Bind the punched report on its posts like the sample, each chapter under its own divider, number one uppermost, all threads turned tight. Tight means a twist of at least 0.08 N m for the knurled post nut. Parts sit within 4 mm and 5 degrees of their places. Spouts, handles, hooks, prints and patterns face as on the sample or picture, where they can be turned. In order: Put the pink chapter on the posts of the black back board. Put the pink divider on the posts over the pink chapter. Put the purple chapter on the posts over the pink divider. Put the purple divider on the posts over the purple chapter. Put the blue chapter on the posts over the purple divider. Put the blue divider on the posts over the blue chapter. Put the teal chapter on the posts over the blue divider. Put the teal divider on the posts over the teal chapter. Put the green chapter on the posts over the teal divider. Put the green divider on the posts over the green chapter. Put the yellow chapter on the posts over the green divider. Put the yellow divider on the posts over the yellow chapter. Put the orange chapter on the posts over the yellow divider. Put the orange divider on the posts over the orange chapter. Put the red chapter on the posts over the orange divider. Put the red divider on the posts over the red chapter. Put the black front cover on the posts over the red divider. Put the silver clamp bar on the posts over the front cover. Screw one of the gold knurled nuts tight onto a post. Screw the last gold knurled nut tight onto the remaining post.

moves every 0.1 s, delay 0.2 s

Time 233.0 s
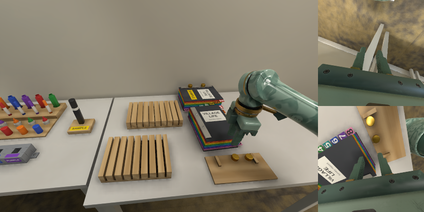C537 R564599329500600500495500400034e616565283 L450670272518595523403521488029e436615186 E488537

R509511489500482500500
R507511491500485499500
R504509494500489499500
R502505497500494500500
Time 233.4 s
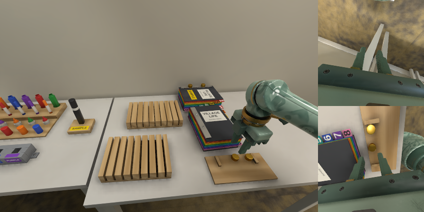C537 R567604324500600500520500402034e619567277 L450670272518595523403521488029e436615186 E488537

hold
hold
hold
R500505500
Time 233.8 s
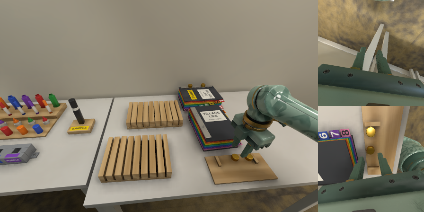C537 R568605323500600500525500403034e620567276 L450670272518595523403521488029e436615186 E488537

R501512500
R501517500
R501519501
R500518501
R500516500
